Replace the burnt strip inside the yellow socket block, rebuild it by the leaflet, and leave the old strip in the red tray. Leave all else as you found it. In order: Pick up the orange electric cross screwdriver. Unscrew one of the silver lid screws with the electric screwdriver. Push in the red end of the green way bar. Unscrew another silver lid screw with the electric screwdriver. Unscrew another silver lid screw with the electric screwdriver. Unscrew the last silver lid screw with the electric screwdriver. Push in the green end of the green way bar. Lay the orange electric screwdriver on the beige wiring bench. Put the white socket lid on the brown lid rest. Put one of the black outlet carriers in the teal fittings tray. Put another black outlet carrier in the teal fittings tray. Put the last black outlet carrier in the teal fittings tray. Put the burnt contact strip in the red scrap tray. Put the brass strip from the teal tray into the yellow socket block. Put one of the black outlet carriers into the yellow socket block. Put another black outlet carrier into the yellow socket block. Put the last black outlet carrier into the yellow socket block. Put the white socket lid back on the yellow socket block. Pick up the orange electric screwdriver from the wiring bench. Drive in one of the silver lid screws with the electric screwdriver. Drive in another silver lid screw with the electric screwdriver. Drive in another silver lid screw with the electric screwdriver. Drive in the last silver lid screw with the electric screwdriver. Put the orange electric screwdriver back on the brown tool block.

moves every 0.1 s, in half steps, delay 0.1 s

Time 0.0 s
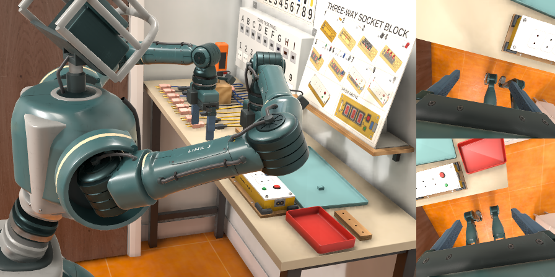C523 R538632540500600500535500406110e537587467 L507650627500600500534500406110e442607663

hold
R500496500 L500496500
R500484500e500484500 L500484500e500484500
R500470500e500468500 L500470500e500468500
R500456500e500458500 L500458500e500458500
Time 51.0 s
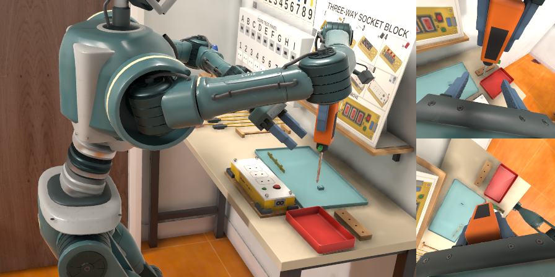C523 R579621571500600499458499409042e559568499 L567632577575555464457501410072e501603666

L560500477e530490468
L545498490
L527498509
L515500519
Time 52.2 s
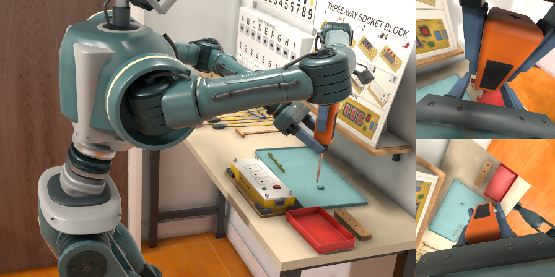C523 R579621571500600500458500409042e559568499 L581631570578551463456500410064e507604659

L503490500493500487500
L501490499494500486500
L501490499494500486500
L501490499494500486500
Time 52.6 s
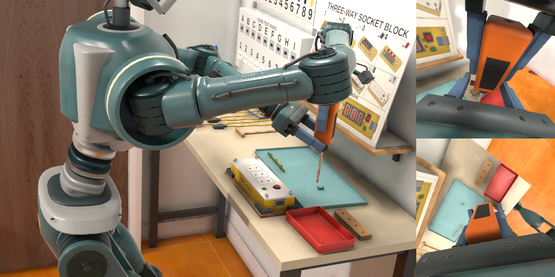C523 R579621571500600500458500409042e559568499 L582629570582541461457500410064e505609660

L501492499494500486500
L501490499493500487500
L501490499494500489500
L501494499495500490500
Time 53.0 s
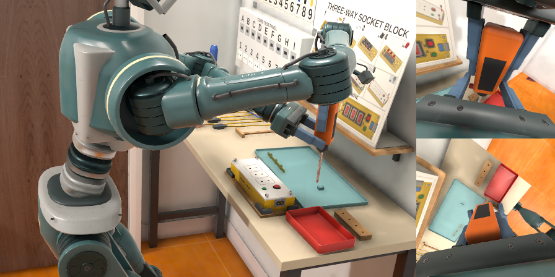C523 R579621571500600500458500409042e559568499 L582627569586530459457500410064e503614660

L500496500
L501498501500500497500
hold
L500500500500500500465
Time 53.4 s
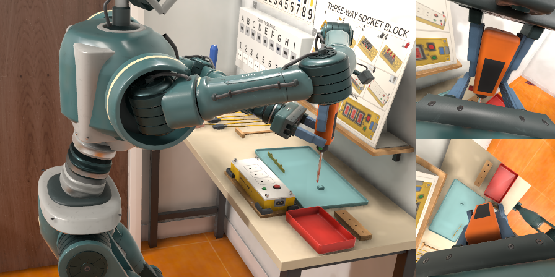C523 R579621571500600500458500409042e559568499 L582626569587526458457500410064e502617660

hold
hold
hold
hold
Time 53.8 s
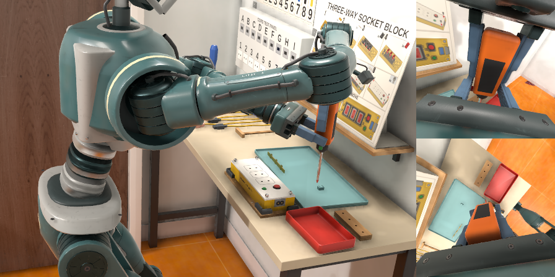C523 R579621571500600500458500409042e559568499 L582626569587525458457500410046e502617660

hold
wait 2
R500500500500500500520
hold
hold
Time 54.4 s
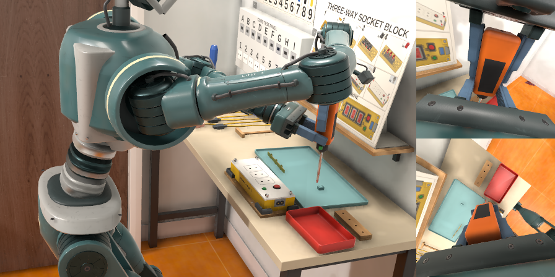C523 R579621571500600500458500409045e559568499 L582626569587526458457500410042e502617660

R500500500
hold
hold
R500490500 L490498505
